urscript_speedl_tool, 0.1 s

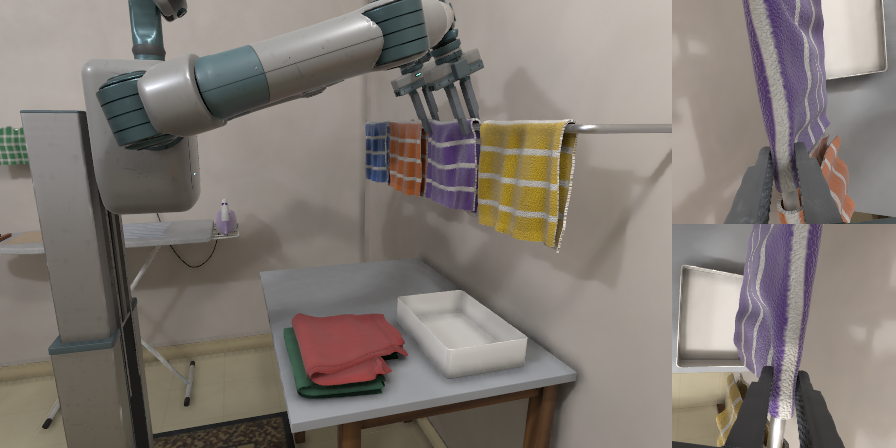R 331 11 1035, 40 91 10, 88 -42 21, 23. L 281 12 1231, 40 91 10, -88 42 -22, 22. Base. Camera 1392, 0 24 97, 100 0 0

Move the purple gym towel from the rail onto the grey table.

speedl(in_tool([0.002, -0.005, -0.022, 0.00, 0.00, 0.00]), a=5) # right
rq_move(214) # right
speedl(in_tool([0.000, 0.004, -0.022, 0.00, 0.00, 0.00]), a=5) # left
rq_move(216) # left
set_base([0.000, 0.000, 0.00])
